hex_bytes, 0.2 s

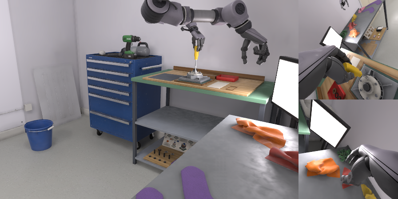R 441 124 1008, 0 100 0, 100 0 -3, 41, tips 15 19 124, 23 75 126, 5 75 125, -11 40 66, -27 38 59. L 355 140 1783, 5 100 4, -44 -1 90, 20, tips 15 -28 124, 22 -64 125, 5 -62 125, -12 -43 56, -28 -40 50. Base. Camera 1243, 0 29 96, 100 -1 0

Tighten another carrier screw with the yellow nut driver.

80080080080080080090C8008008008008008008008008008008008008008008007FD8057FC849809D68F2D800800800800800800800800800800800800800800800800800800
